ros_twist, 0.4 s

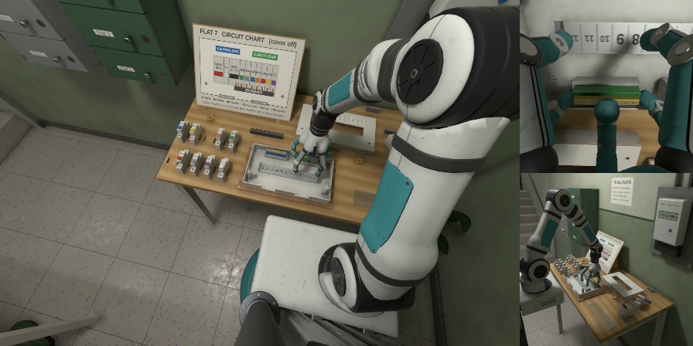R 437 118 53, -15 1 -99, 79 60 -12, 73, tips 0 -65 147, 62 -20 147, 29 37 147, 13 -17 93, -44 -16 147. Base. Camera 3 202 760, 43 10 -90, 23 -97 0

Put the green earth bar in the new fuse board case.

twist: {linear: {x: -0.002, y: 0.001, z: -0.008}, angular: {x: 0.01, y: -0.27, z: 0.00}}
gripper: {position: 0.058}
thumb: {thumb_x: 0.000, thumb_y: 0.000, thumb_z: 0.000}
index: {index_x: 0.000, index_y: 0.000, index_z: 0.000}
middle: {middle_x: 0.022, middle_y: 0.031, middle_z: 0.010}
ring: {ring_x: 0.000, ring_y: 0.000, ring_z: 0.000}
little: {little_x: -0.033, little_y: -0.009, little_z: 0.007}
cmd_vel: {linear: {x: 0.000, y: 0.000}, angular: {z: 0.000}}
